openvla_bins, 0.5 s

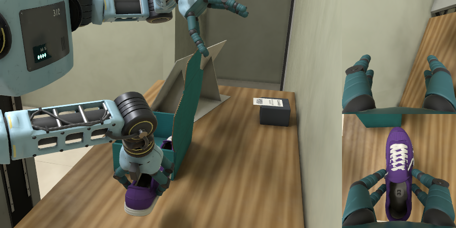R -54 146 832, 5 64 77, 97 14 -18, 49, tips 19 -33 130, 19 33 131, -19 33 131, -19 -34 131. L 124 -202 917, 65 71 -26, -70 69 16, 112, tips 19 66 131, 19 -66 131, -19 -66 131, -19 66 131. Base. Camera 636, 1 -92 -40

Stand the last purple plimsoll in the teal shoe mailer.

128 128 128 128 128 128 79 128 128 128 128 128 128 128 128 128 128 128 128 128 128 128 128 128 128 255 128 128 128 128 128 128 128 128 128 128 128 128 94 167 135
